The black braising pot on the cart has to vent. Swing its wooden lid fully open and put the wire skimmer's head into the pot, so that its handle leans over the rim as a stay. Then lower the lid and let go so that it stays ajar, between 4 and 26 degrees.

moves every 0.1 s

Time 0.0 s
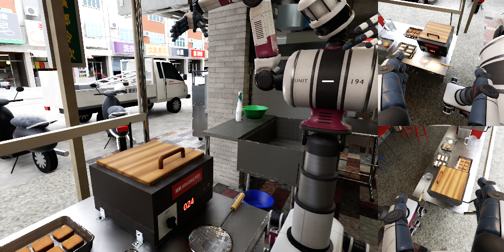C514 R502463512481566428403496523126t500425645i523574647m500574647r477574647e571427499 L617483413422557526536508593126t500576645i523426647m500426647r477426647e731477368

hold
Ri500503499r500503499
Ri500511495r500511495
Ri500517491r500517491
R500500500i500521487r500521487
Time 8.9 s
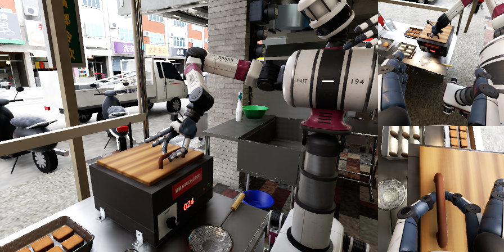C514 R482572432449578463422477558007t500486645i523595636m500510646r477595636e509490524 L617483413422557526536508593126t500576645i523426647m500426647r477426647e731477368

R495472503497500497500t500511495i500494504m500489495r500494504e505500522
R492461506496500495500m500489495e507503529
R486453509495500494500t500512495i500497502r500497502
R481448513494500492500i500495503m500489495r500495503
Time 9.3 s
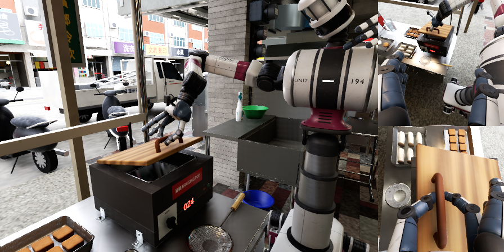C514 R478556435456580459421487559005t500486645i523589640m500509646r477589640e512490534 L617483413422556526536508593126t500576645i523426647m500426647r477426647e731477368

R477448516494500492500i500495503r500495503
R473450519494500492500m500491496e507516523
R470453521495500492500t500511496i500497502m500493497r500497502e504519516
R466456524495500492500t500510496i500497501m500494497r500497501e502514509
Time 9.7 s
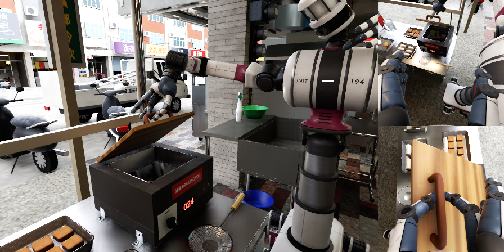C514 R467537443466581452420502560003t500487645i523585643m500508645r477585643e515497545 L617483413422556526536508593126t500576645i523426647m500426647r477426647e731477368

R464461526495500492500t500509497i500498501m500495498r500498501e502506506
R464467526495501492500t500508497m500496498e501501502
R467474523496501494500i500498501m500497498r500498501
R473481519497500496500t500507497i500499500m500497499r500499500
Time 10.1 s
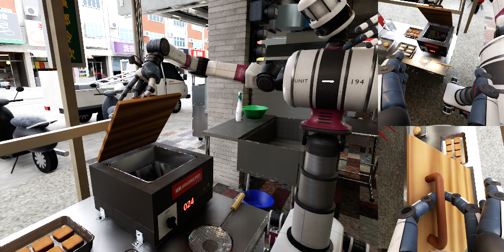C514 R454525453475581447421514559004t500487645i523582644m500509646r477582644e515498546 L617483413422556526536508593126t500576645i523426647m500426647r477426647e731477368

R482488513498500497500m500498499
R491494507
Ri500501499r500501499
Ri500502499r500502499
R498498501
Rt500506498i500501500r500501500
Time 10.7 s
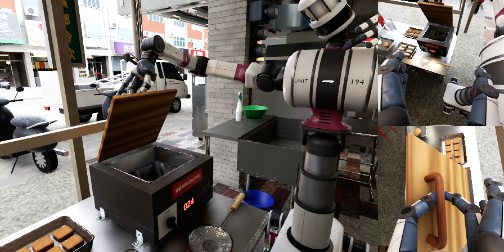C514 R451524455476581446421516559006t500486645i523583643m500510646r477583643e515497545 L617483413422556526536508593126t500576645i523426647m500426647r477426647e731477368

R495497503499500500500t500502499i500499500m500499499r500499500
R492496505499500499500t500499500m500501500
R490496507499500498500t500499499m500503500
R488496508t500499499m500504500
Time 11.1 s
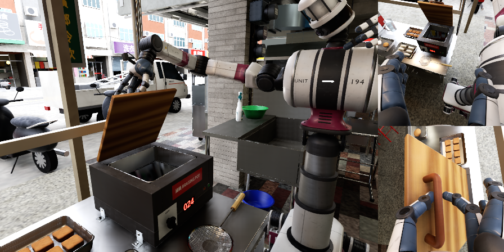C514 R449523456478581446421518559012t500480647i523582643m500510646r477582643e515496544 L617483413422556526536508593126t500576645i523426647m500426647r477426647e731477368

R487496509499501499500t500500498m500505500
R487496510499500499500t500495498i500509495m500512501r500509495
R487496510499500499500t500488497i500512493m500520501r500512493
R486496510t500480496i500516490m500525501r500516490
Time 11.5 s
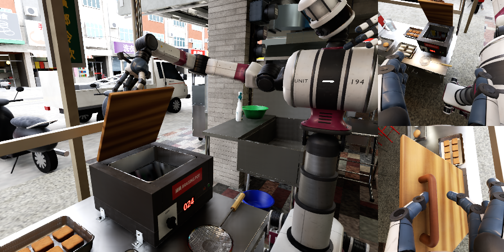C514 R445521460479581445421520558037t500467647i523589639m500522647r477589639e514495543 L617483413422556526536508593126t500576645i523426647m500426647r477426647e731477368

R487497510500501499500t500473495i500512491m500528500r500512491
R488499509t500467494i500508494m500528500r500508494
R489499508500500499500t500472494i500505496m500522499r500505496
R490499507t500488500
